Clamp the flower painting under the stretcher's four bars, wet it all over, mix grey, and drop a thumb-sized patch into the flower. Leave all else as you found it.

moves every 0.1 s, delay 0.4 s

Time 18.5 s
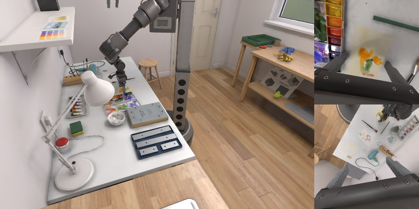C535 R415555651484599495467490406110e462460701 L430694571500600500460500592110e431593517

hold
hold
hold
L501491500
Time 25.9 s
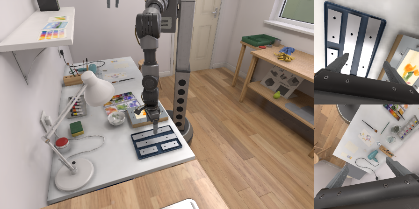C535 R415555651484599495467490406110e462460701 L492682444500600500464500593087e489552457

hold
hold
hold
hold
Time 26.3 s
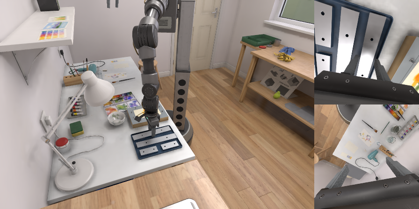C535 R414555651484599496467490406110e462460701 L491690444500600501464499593046e487559459

hold
L500500500500500500460
L500500500500500500460
L500500500500500500460
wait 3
L501500500499500500462
hold
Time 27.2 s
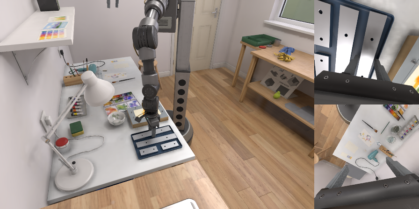C535 R415555651484599495467490406110e462460701 L491691444500600501464500593046e486560459

L500494500
L500483499
L499473504
L499468513
